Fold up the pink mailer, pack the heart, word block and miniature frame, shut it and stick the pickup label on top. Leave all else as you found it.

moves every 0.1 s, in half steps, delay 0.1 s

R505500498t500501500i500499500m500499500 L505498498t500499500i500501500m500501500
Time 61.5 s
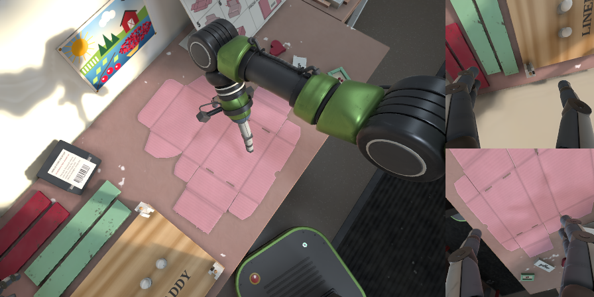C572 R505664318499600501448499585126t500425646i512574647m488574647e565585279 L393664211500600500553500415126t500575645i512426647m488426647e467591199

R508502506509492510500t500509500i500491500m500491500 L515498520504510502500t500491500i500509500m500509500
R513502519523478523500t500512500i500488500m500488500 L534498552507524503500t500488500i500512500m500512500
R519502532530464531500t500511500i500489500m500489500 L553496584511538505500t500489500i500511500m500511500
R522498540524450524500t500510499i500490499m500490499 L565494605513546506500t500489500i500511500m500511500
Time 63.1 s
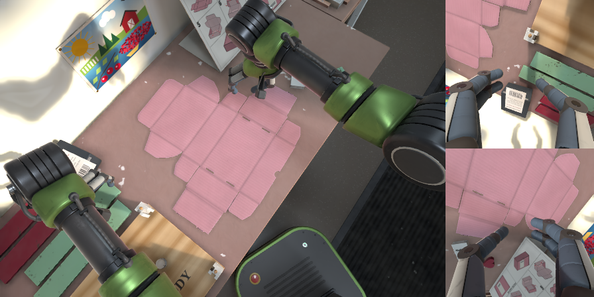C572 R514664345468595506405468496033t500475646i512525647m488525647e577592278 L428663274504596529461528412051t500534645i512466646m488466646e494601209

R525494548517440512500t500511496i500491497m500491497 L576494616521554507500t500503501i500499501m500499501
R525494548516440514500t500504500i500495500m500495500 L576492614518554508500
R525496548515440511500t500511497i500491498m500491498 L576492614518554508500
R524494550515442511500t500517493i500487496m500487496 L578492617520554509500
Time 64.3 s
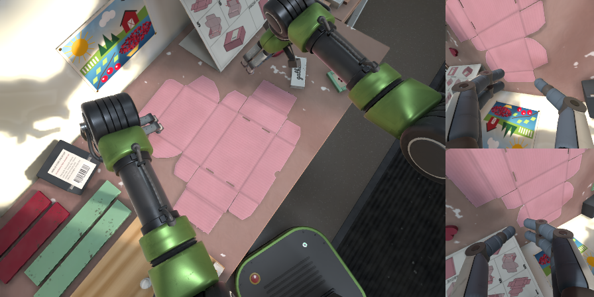C572 R519662359456590497430464438014t500484645i512515646m488515646e585595280 L450661309516589542419536454049t500534646i512467647m488467647e500599218

B498485513
B497472524
B495461534
B494451542
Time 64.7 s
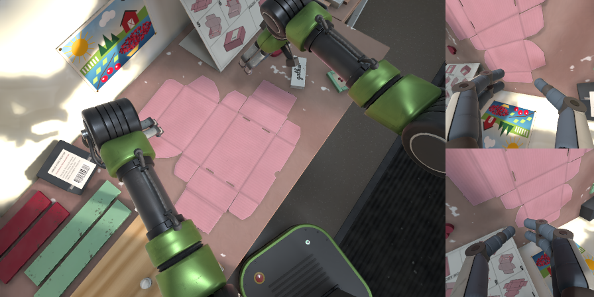C572 R518662360456590495433464435014t500484645i512515646m488515646e588595282 L451661306515589543422537450049t500534646i512467647m488467647e505599217

B494444547
B495438551
B495436553
B494440552
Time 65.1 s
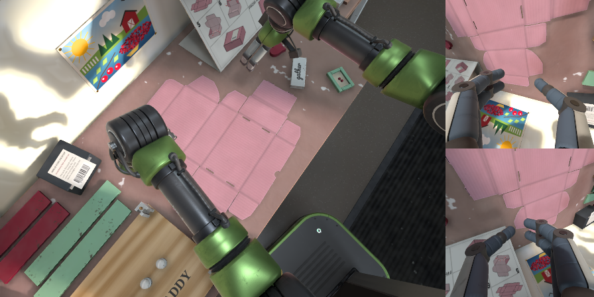C572 R518664363457589488443463426014t500484645i512515646m488515646e597596292 L460661301508590543430536439049t500534646i512467647m488467647e524600217

B494446548
B494453542
B495461534
R500506504 B496471525
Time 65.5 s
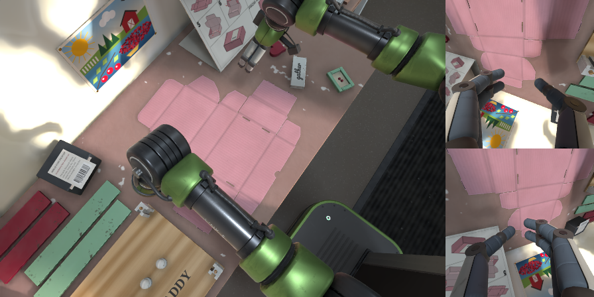C572 R516662361459590483455464419014t500484645i512515646m488515646e605596305 L467660291501589545439537430049t500534646i512467647m488467647e544600219

B498483514
hold
hold
hold
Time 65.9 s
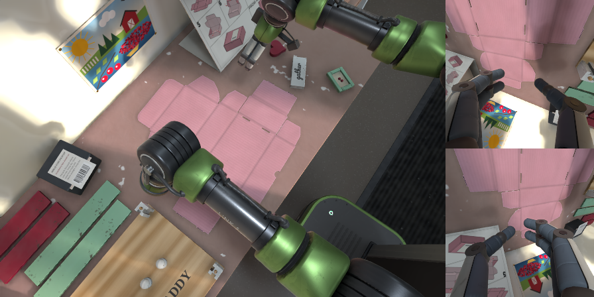C572 R516663363460589481457463417014t500484645i512515646m488515646e607596310 L470661292500590544441536427049t500534646i512467647m488467647e550600221

hold
hold
hold
hold
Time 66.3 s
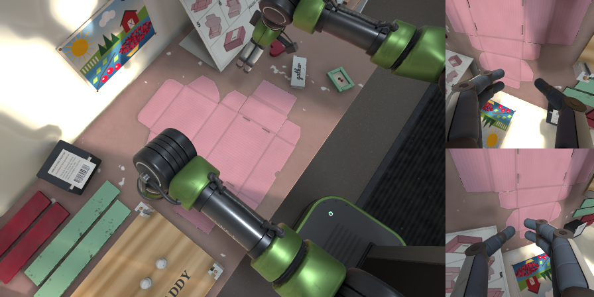C572 R515662361460590482457464417014t500484645i512515646m488515646e607596309 L469661290500589545442537428049t500534646i512467647m488467647e550600221

hold
hold
hold
R504500495
